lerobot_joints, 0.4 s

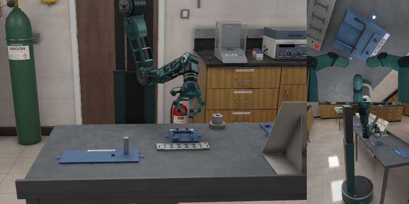R joints -49 11 109 -28 -91 -140, 376 262 96, -1 0 -100, -100 -1 1, 36, tips 0 -27 136, 23 13 136, -23 13 136. Torso joints 768. Base. Camera 1927 92 640, -96 1 -30, 0 100 0
{"j1.pos": -48.9, "j2.pos": 11.4, "j3.pos": 109.1, "j4.pos": -28.3, "j5.pos": -91.3, "j6.pos": -139.8, "grip.pos": 25, "thumb_x.pos": 0.0, "thumb_y.pos": -27.0, "thumb_z.pos": 136.1, "index_x.pos": 22.6, "index_y.pos": 13.0, "index_z.pos": 136.4, "middle_x.pos": -22.7, "middle_y.pos": 13.1, "middle_z.pos": 136.3, "t1.pos": 768.3, "forward.pos": 0.0, "left.pos": 0.0, "turn_left.pos": 0.0}

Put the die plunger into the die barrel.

{"j1.pos": -34.6, "j2.pos": 12.2, "j3.pos": 109.0, "j4.pos": -27.3, "j5.pos": -90.6, "j6.pos": -142.5, "grip.pos": 24, "thumb_x.pos": 0.0, "thumb_y.pos": -26.9, "thumb_z.pos": 136.1, "index_x.pos": 22.7, "index_y.pos": 13.1, "index_z.pos": 136.3, "middle_x.pos": -22.8, "middle_y.pos": 13.1, "middle_z.pos": 136.3, "t1.pos": 768.3, "forward.pos": 0.0, "left.pos": 0.0, "turn_left.pos": 0.0}
